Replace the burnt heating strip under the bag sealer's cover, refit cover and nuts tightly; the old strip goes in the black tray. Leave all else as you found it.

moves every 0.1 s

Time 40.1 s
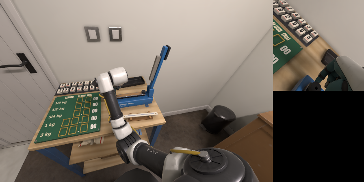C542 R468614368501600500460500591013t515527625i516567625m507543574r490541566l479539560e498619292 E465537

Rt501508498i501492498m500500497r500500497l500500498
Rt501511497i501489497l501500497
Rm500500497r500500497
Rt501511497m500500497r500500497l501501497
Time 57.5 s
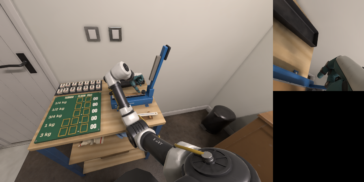C542 R509610381553584490516502599036t515512624i515581625m506544574r490540566l478539559e506615305 E465537

R508495492500503492500
R504497495
hold
hold
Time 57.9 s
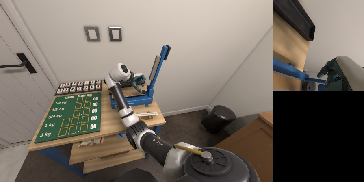C542 R512609379560579488519500598036t515512624i515581625m506544574r490540566l478539559e506615304 E465537

hold
R503505500501500500500t500505500i500495500
R506512501
R508516501t500505500i500495500
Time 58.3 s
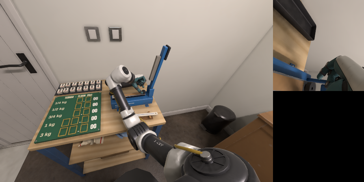C542 R514611379560579488519500598031t515515624i515577625m506544574r490540566l478539559e508617303 E465537

R507513500t500504500i500496500
R504507500t500504500i500496500
R501502499t500504500i500496500
Rt500504500i500496500
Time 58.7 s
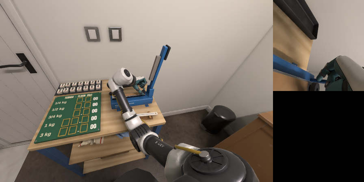C542 R515616380560579488519500598023t515520624i515572625m506544574r490540566l478539559e510619302 E465537

Rt500504500i500496500
Rt500504500i500496500
Rt500504500i500496500
Rt500504500i500496500
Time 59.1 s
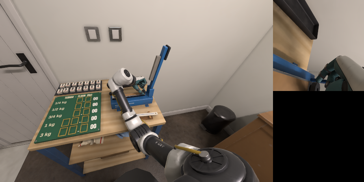C542 R515616380560579488519500598016t516525624i516568625m506544574r490540566l478539559e510619302 E465537

Rt499505500i499496500
Ri500496500
Rt499500500i500495500
Rt501513496i502487496m500500499r500500499l501500499
Rt503527490i504475490m500500497r500500497l501501497
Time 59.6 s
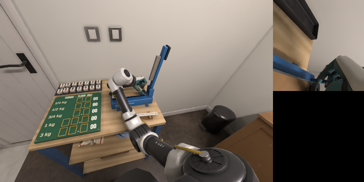C542 R515616380560579488519500598012t515527624i515564625m506544573r490540566l479539559e511619302 E465537

Rt504538483i506466482
R500497498500496500500i507467484m500500497r500500497
R499498497500489500500t504537484i507466483m500500497r500500497l500500498
R499498497500483500500m500500497l500500498
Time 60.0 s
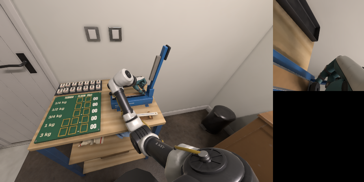C542 R515616380561579494510500599010t515528624i515563625m506544569r490540562l479540556e511620301 E465537

R499498496500481500500m500500497r500500497l500501498
R500498496500481500500m500500497r500501497l501501498
R500498496500481500500
R500498496500481500500m500500497r500501497l500501498
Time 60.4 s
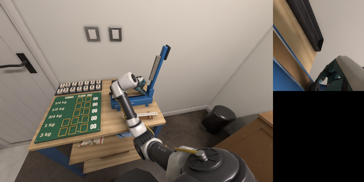C542 R515616380561579510484500599010t516528624i515563625m507544566r490541559l479541553e516624297 E465537

R500498496500481500500
R501498496500481500500
R501498496500481500500m500501498r500501499l500500499
R501498496500481500500
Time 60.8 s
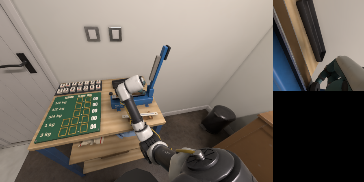C542 R515616379556579525459500591011t516529624i515564625m507544563r490541557l478542552e523628294 E465537

R501498497500481500500
R501498497500484500500r499501499
hold
hold
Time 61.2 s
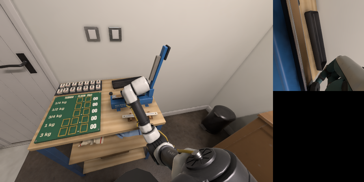C542 R515616379551579534444501583011t516529624i515564625m507545563r490542556l478542551e532629293 E465537

hold
Rt503528489i505474489
Rt501510497i502491497
Rt500499500i500501500
Rt500497500i500503500
Rt500495500i500504500
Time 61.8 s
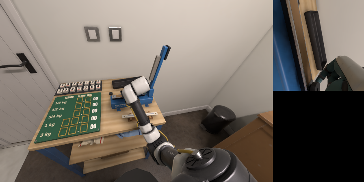C542 R515616379551579534444501583014t516526624i515566625m507545563r489542556l478542551e532629294 E465537

hold
R500498499501501500500
R499498499501506500500m500499505r500500503l500499502
R498499500500512500500m500499506r500499504l501498505
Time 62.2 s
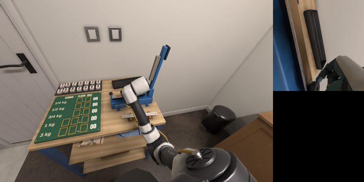C542 R515616379552579533446500584019t515523624i515569625m507545564r489542557l478541552e531629293 E465537

R498498500500516500500t500501500m500500506r501498507l500499504
R499498501500517500500m500500506r500500504
R506498502500517500500m500500505r500500503l501499503
R514498502500516500500m500499504r500500502
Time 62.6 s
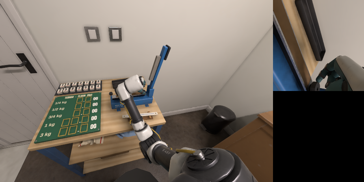C542 R516616380558579520466500594018t516524624i515569625m507544572r490541563l478540556e523627295 E465537

R516498495500511500500m500500502r500500502l501499503
R510498487r500500502
R495498488r500500502
R482497493r500499501l500500501
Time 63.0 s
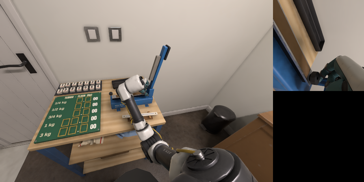C542 R520616377560579515476500597019t516524624i515572625m507544574r490541565l479539559e523628294 E465537

R474498493i500498500
R474498492i501495500
R479498505i501491499
R488497522i501490499
